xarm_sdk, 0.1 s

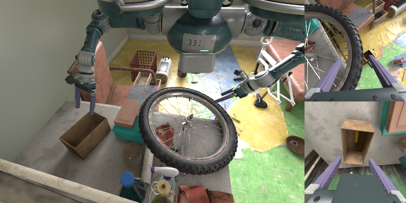R 340 -465 200, 43 -13 -89, 29 96 0, 80. L 55 172 116, -23 -57 -79, -86 49 -11, 80. Camera 740 -37 718, -69 -18 -70, -22 98 -4
right.set_servo_cartesian([340.0, -464.9, 199.6, -179.8, 26.7, 163.2])
right.set_gripper_position(850)
left.set_servo_cartesian([54.6, 172.1, 116.0, -172.4, -37.3, -124.3])
left.set_gripper_position(850)

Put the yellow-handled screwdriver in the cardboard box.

finish()
